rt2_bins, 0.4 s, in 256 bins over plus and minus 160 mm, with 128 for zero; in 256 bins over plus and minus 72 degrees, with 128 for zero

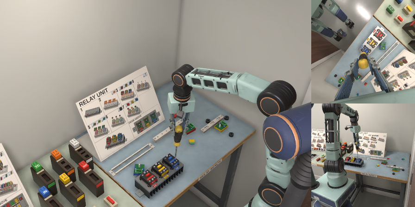R 460 82 272, 2 -2 -100, 49 87 -1, 31. Base. Camera -337 883 1382, 58 -49 -65, -62 -78 4

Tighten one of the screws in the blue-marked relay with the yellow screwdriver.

0 125 127 127 127 128 52 214 128 128 128
